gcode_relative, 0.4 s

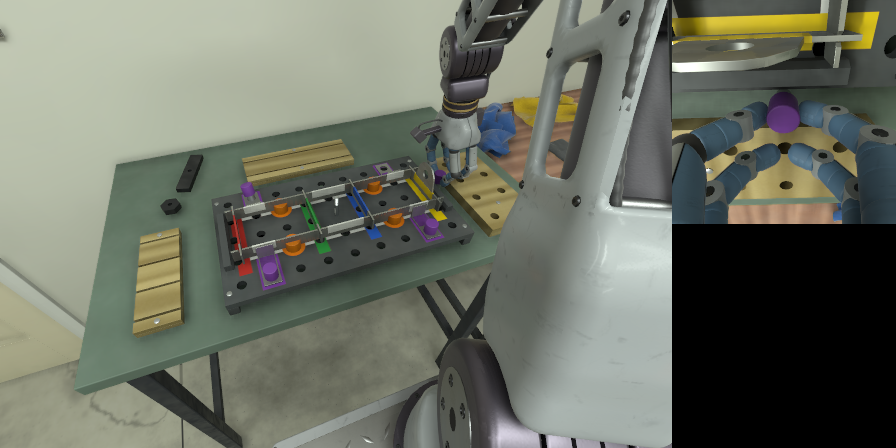R 732 -251 32, 0 -14 -99, 100 -1 1, 20, tips 18 -18 146, 18 18 146, -18 11 144, -18 -11 144. Camera 300 163 461, 64 -23 -73, -34 -94 0

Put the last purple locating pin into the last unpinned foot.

G91 G1 X28.2 Y30.1 Z67.3 A0.0 B0.2 C9.5 S4.2
M100 (thumb) 0.0 2.0 -0.4
M100 (index) 0.0 -1.2 -0.7
M100 (middle) 0.0 -1.3 0.2
M100 (ring) 0.0 1.3 0.2
